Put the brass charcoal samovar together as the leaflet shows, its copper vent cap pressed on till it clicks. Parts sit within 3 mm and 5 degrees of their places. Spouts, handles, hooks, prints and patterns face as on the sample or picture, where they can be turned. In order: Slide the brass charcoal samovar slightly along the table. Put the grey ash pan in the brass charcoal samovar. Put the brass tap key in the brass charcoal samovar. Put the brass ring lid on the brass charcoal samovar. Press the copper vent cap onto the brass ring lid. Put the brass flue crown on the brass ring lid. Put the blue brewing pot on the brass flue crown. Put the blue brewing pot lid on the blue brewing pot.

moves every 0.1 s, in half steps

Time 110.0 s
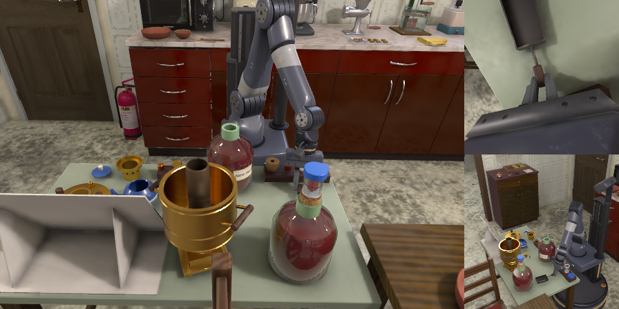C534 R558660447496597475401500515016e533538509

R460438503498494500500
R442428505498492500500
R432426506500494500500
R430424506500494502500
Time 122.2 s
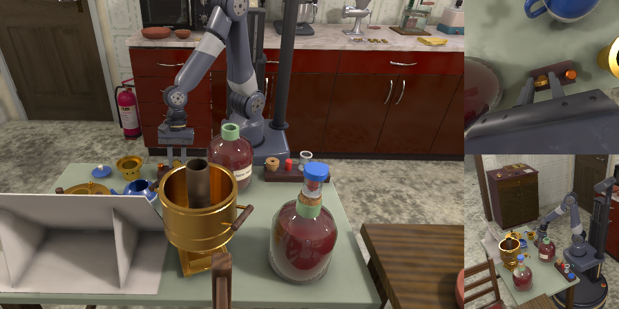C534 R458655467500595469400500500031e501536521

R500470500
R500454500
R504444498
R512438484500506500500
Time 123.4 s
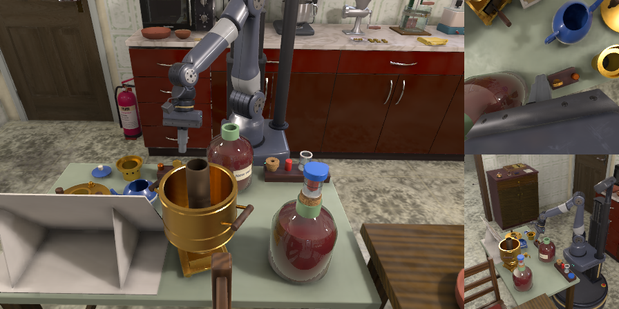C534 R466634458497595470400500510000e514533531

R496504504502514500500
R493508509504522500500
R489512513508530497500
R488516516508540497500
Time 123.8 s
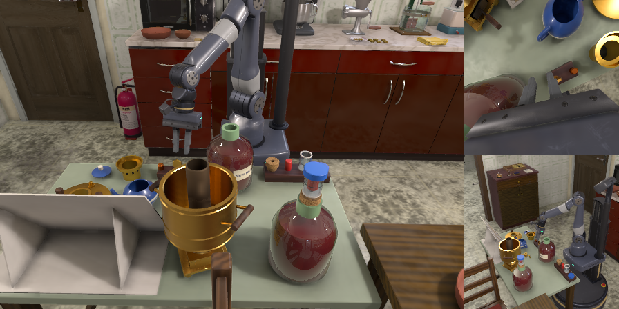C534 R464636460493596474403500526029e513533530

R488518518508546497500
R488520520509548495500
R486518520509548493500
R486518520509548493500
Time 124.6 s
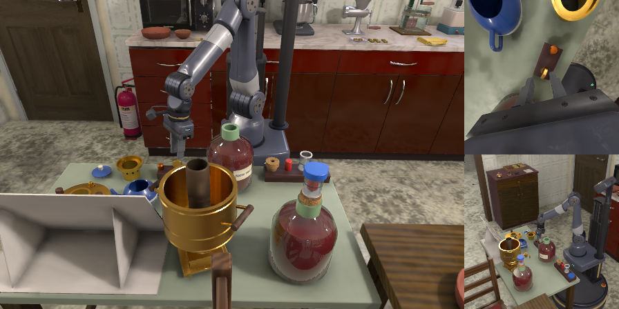C534 R459644467490599493441500581034e508534523

R497506506502516498500
R498502504500508498500
hold
hold
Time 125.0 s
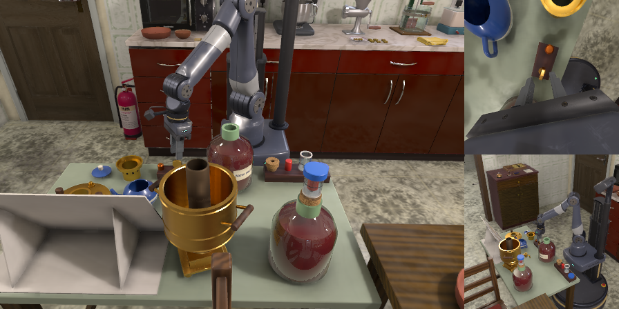C534 R458644468491599494448500585034e507534523

hold
R500508500
R500518500
R500528498
R498534498
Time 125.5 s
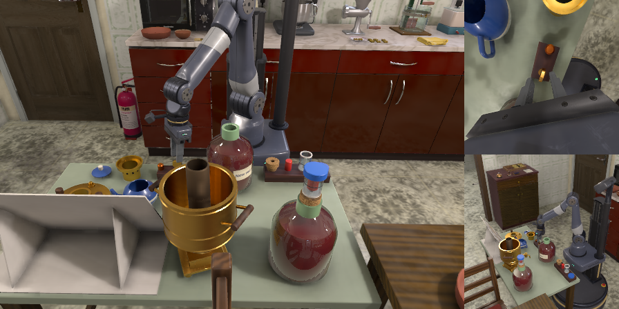C534 R458648468491599494448500585034e505535521

R498530500
R500522500
hold
R500502500
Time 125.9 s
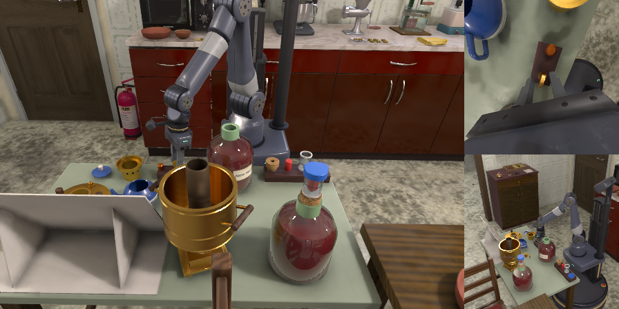C534 R458653468491599494448500585034e503536518

hold
R500500500500500500466
hold
hold
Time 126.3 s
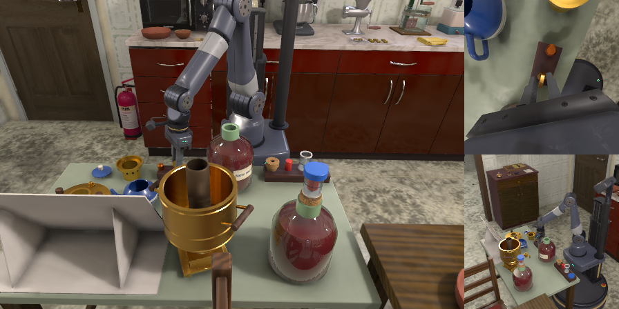C534 R458653468491599494448500585018e503536518

hold
hold
hold
hold
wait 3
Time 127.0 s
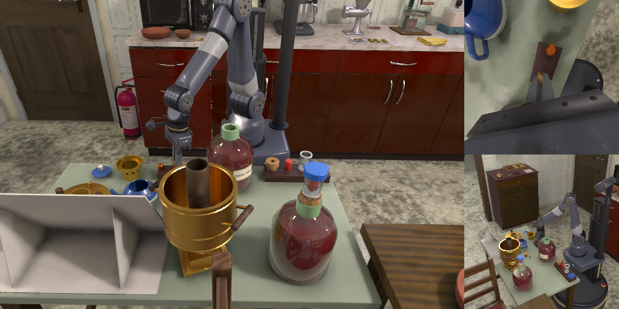C534 R458653468491599494448500585007e503536518

R500486500
R500470500
R500454500
R504444498500496500500
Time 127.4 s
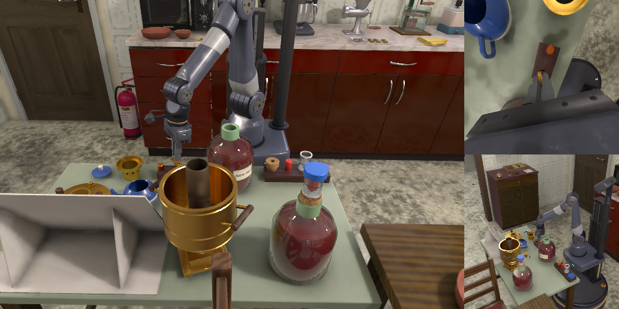C534 R458647468491599494448500585007e506535521

R514446482500480500500
R526456465502464500500
R535464454502454500500
R540466447500448500500
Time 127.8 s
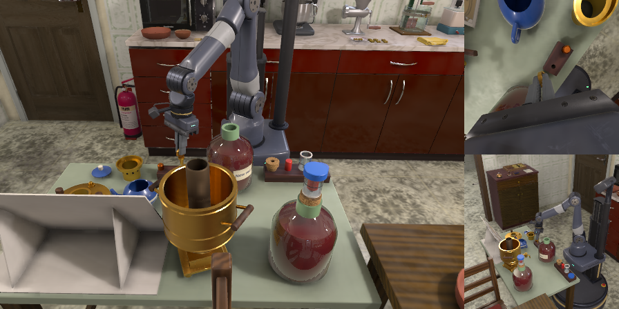C534 R465636460493599493425499566007e510534524

R540470447500448500500
R540474447500448498500
R540476447500446498500
R540476447498446500500
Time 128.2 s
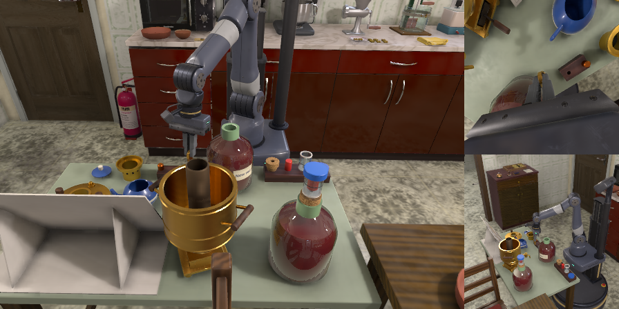C534 R474630448497599490405500531007e511534522

R540476447498446500500
R540476449500446500500
R540476449500448500500
R542474447500446498500
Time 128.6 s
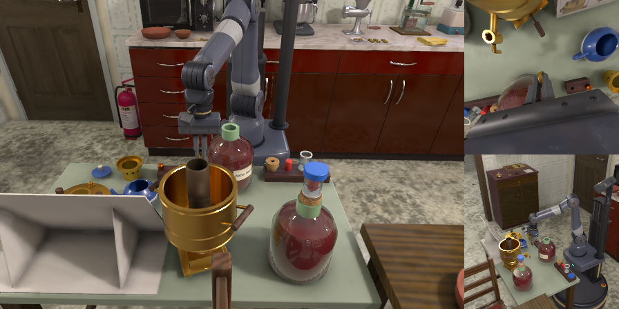C534 R483625436501599490400500490007e511535517

R540476449500448498500
R538476449500446500500
R541476451500446500500
R541474451500448500500
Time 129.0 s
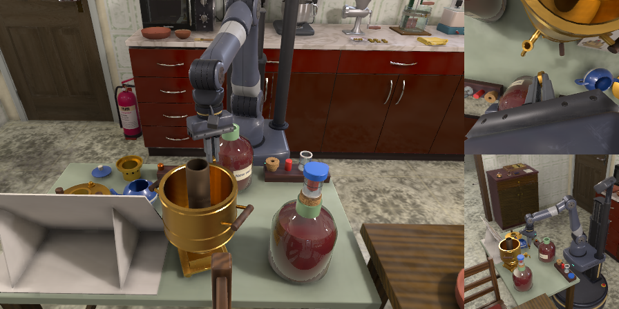C534 R493620425505599491413501450007e511537510

R538474449500448500500
R537478451500448500500
R535482456500452500500
R528488464500460500500
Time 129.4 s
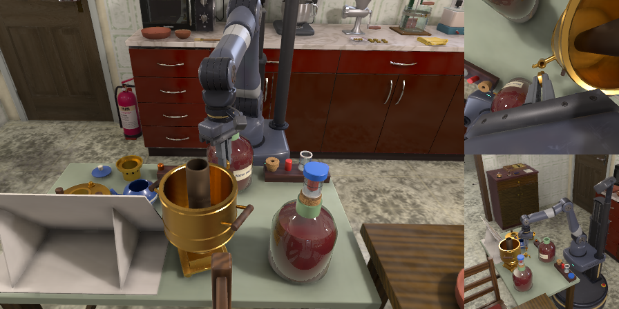C534 R501615415508600494437501422007e511540501

R519498476500468498500
R511506489500480498500
R504504498498492500500
hold
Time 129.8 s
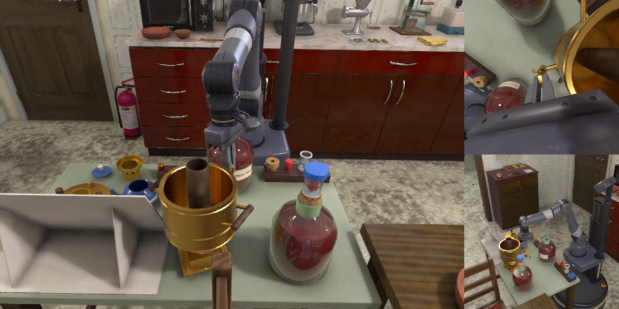C534 R503616412509599495448500414007e511541498

R498498502500500500500
hold
hold
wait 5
R498506504
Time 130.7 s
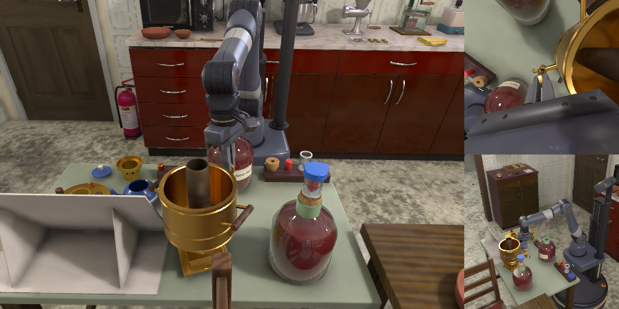C534 R503616412509599495448501414007e511541498

R498516504500500498500
R498522502
R498524500
R498522502
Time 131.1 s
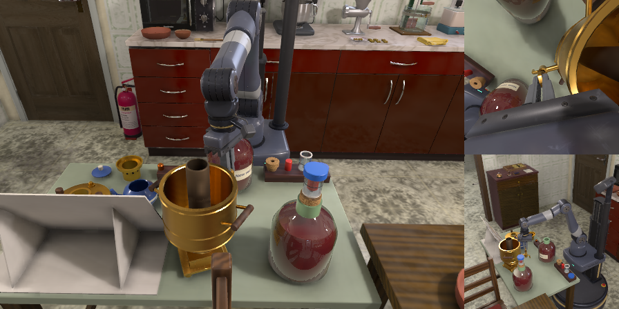C534 R503621413510599495448501414007e511542497

R498522502
R500518502
R500512502
R500506502
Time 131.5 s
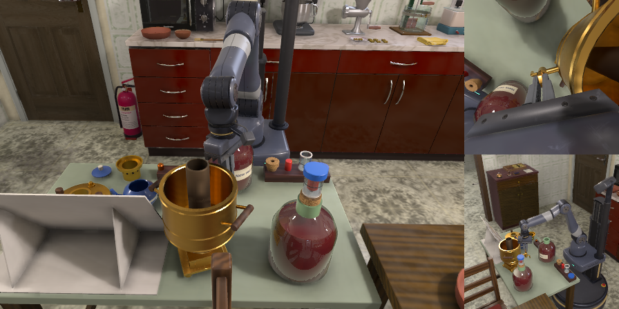C534 R503625413510599495448501414007e511542496

hold
hold
hold
R500498502500500500515
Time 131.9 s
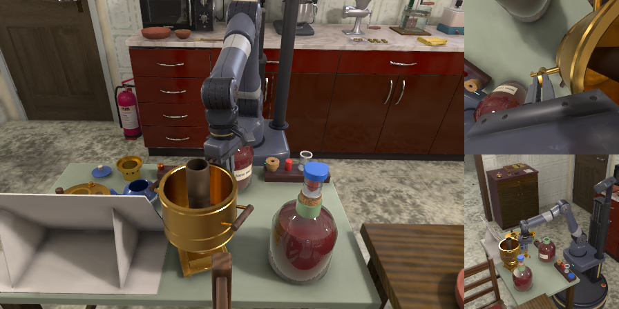C534 R503625413510599495448501414007e511542496

hold
hold
hold
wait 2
R498486502
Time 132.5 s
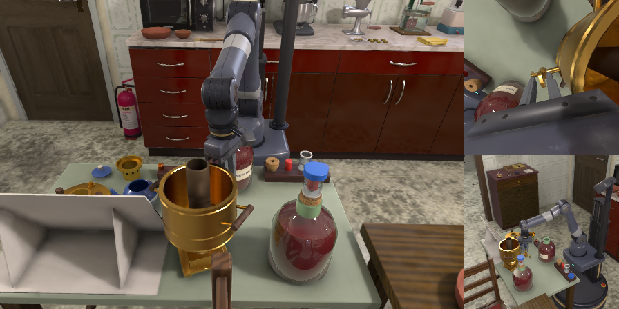C534 R503625413510599495448501414022e511542496

R494474503
R479468509498510498500
R457468515496520496500
R434486524495530495500
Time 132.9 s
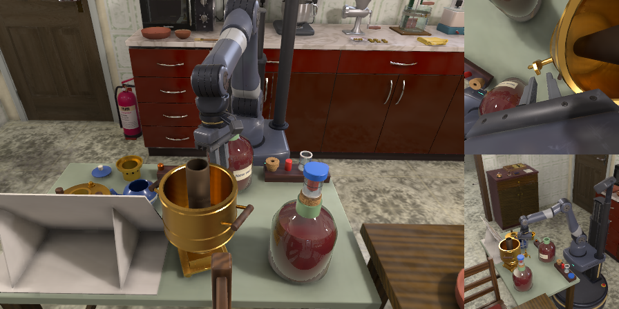C534 R498619414511599493442500419022e509541499

R419506528495538495500
R409516531493544495500
R405520533493544495540
R405520531493544495540
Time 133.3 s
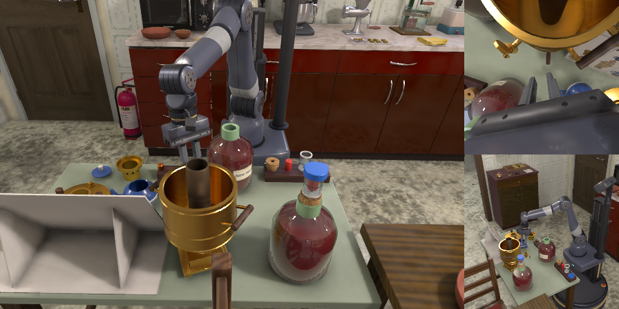C534 R476622421512598484417501444027e504540504

R403520532492546497540
R405522531492546497540
R403520532492544497539
R405520529492544499500
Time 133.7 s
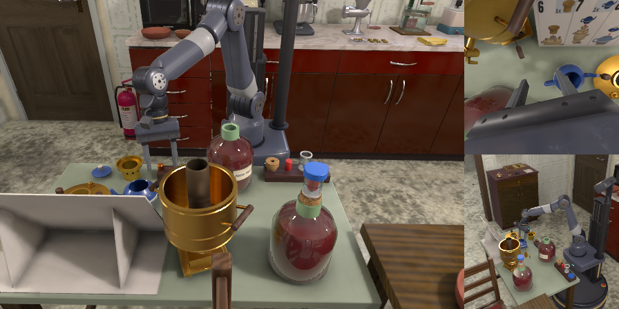C534 R454627427508596474403501476063e497540506

R405522529490544499500
R405524527490544501500
R402524526490546501500
R402526520490546501500
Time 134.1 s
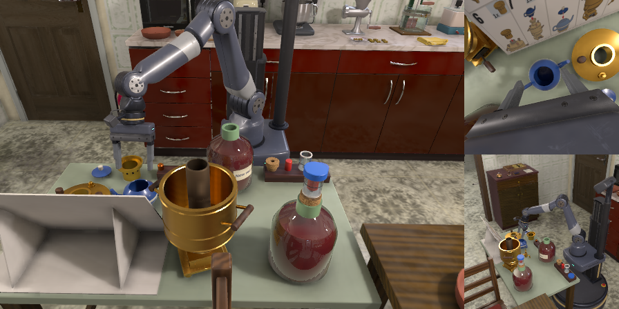C534 R433632432497594466401501510080e490542507

R401528518492546503500
R399532514493546505500
R402532509491544505500
R402534505491546505500
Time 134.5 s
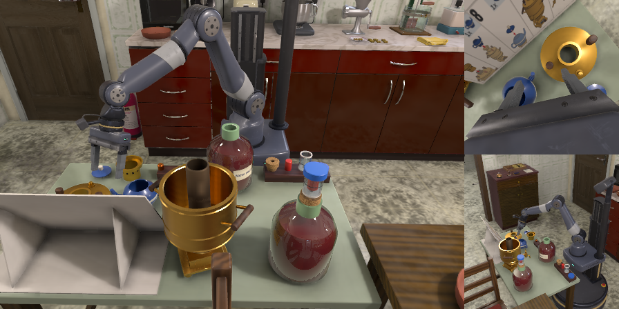C534 R410640434483592463410501544080e480547504

R404534503493546505500
R411534500493542507500
R423530497495534507500
R445522496496526504500
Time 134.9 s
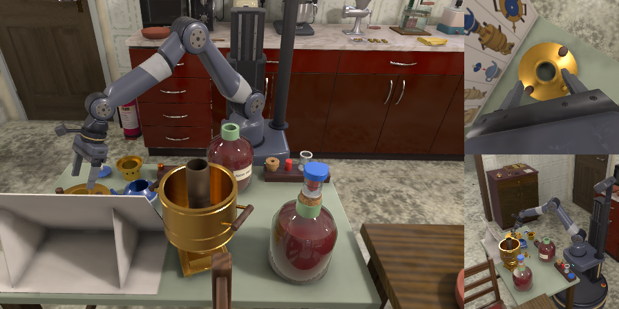C534 R392647434469589467427500568080e470555500

R465514496496516504500
R486506500498508502500
hold
R502498500
hold
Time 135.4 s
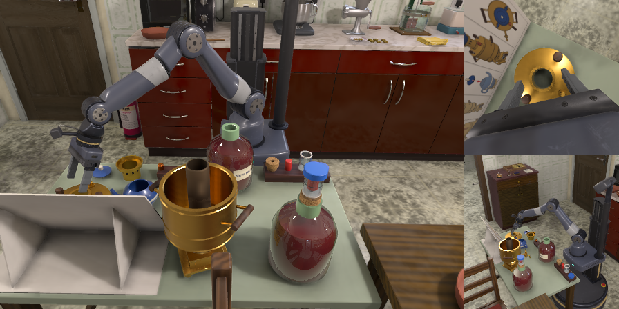C534 R389649433467589468431500572080e468557498

hold
hold
R502498500
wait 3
R502508500
R504518496
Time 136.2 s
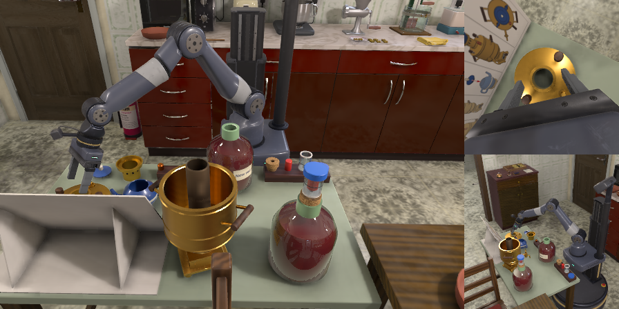C534 R389650433467588468431500572080e468558498

R501532494
R499538494
R498534496
R498524498
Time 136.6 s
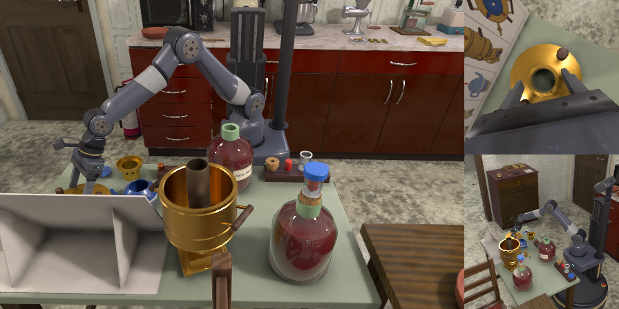C534 R389657432467589468431500572080e466561496

R500512500
hold
hold
R500498500500500500460
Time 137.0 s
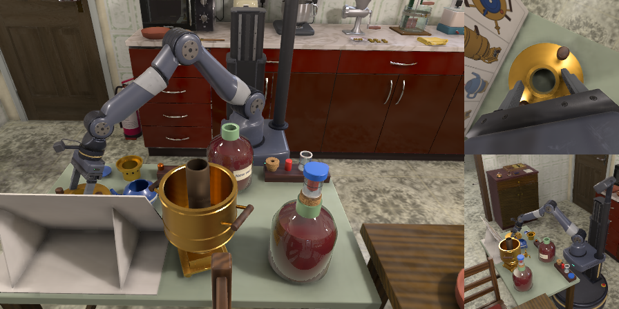C534 R389659432467589468431500572080e465562495

R500498500500500500460
R502498502500500500460
R502498502500500500460
R500498500500500502490
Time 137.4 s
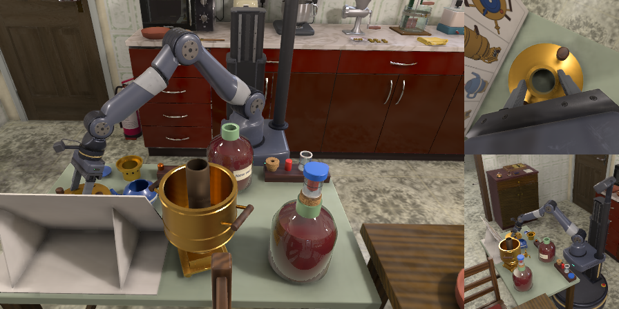C534 R389659432467589468431500572065e465562495

R500498500500500502490
R502498502500500500490
hold
hold
R500498500
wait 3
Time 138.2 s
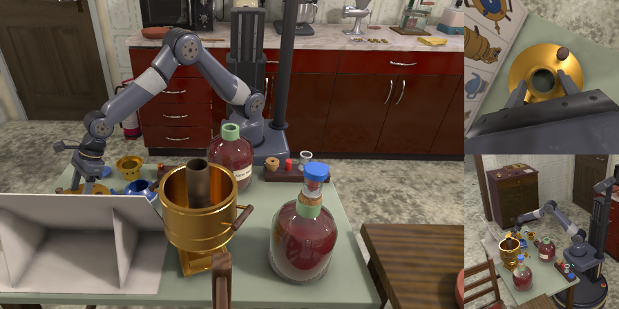C534 R388659431466588468431500572065e465562495

R502484502
R504468500
R508446497500496500500
R515426494500494500500
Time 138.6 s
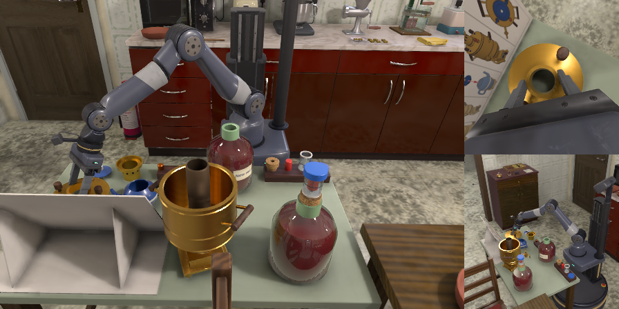C534 R390650431467589467429500571065e467559496

R521408491500494500500
R525402489500494500500
R527398487500492500500
R527400487500492500500
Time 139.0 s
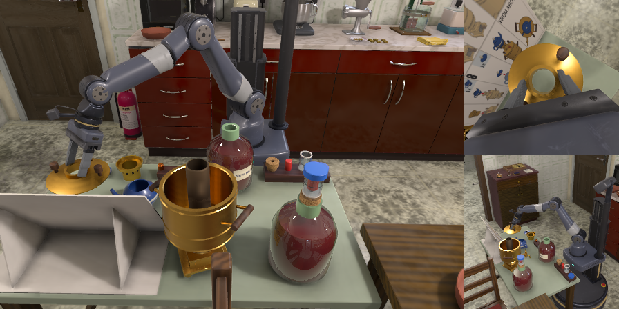C534 R395629428469589466426500567065e474552500

R527398487500492500500
R527398489498490500500
R529398487498490500500
R533400486500492500500
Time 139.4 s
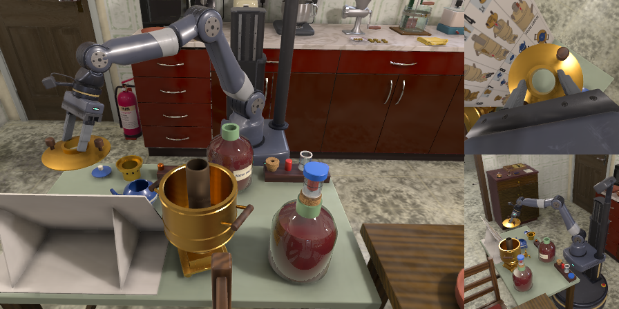C534 R401607425471588463421500562065e480547503

R540406481500492500500
R548410476500490500500
R557416471500490500500
R565428468500490500500
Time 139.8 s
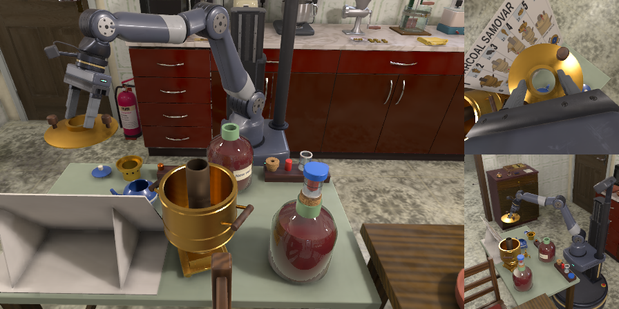C534 R412588420474589461417500556065e486545503

R576440463500490500500
R584450458500490500500
R589464455498490500500
R589480455498490500500
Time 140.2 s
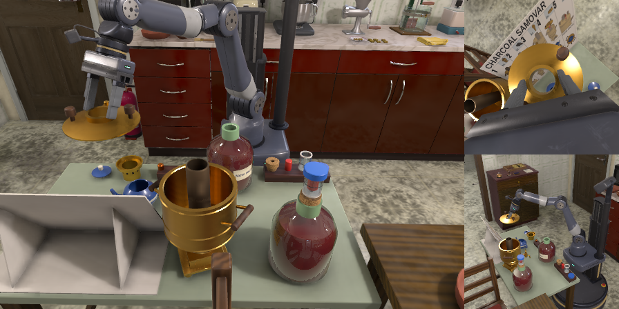C534 R431579411477588459413500549065e493543502

R593490455500490500500
R593498455500492500500
R595500453500492500500
R595500453500490498500
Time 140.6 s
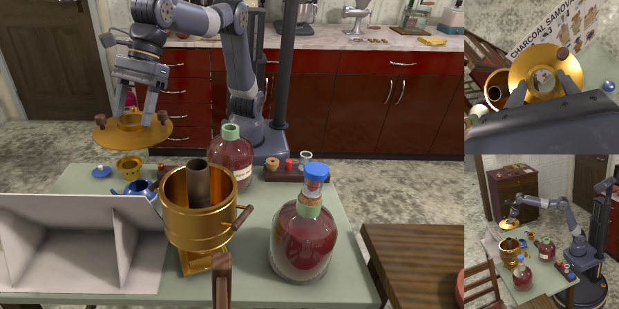C534 R452579401479589458410499543065e500541501

R593502455500490498500
R591504455500492500500
R593508455498492500500
R591514455498492498500
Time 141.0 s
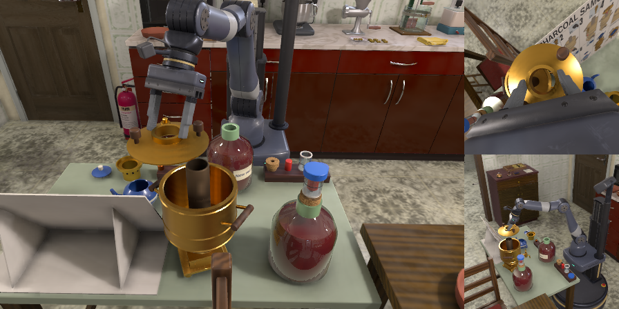C534 R473580391482588457407500538065e506542497

R582522460500492500500
R565526468500492500500
R540528481
R521524491500496498500
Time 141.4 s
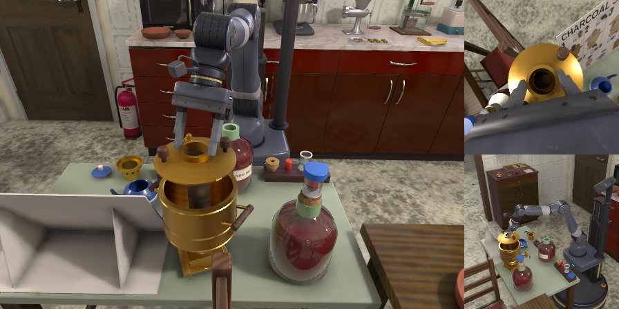C534 R485587385484589456406500534065e510543494

R506514497
hold
hold
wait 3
R498498504
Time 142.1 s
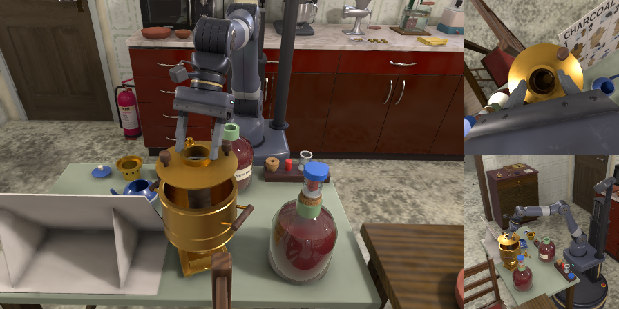C534 R486588385485589456405500533065e510543494

hold
hold
hold
R502510502498500502500
R504524500
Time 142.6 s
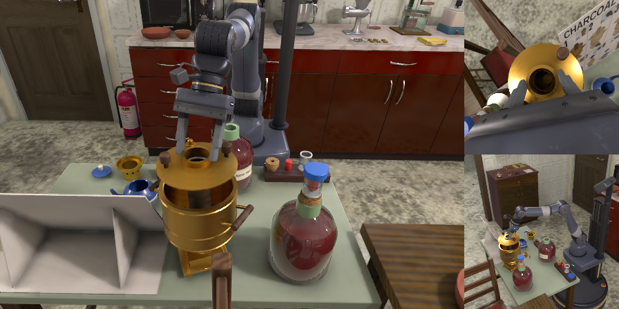C534 R486590385484588456405500533065e510543494

R502534500
R500538502
R500538502
R500534502498498500500
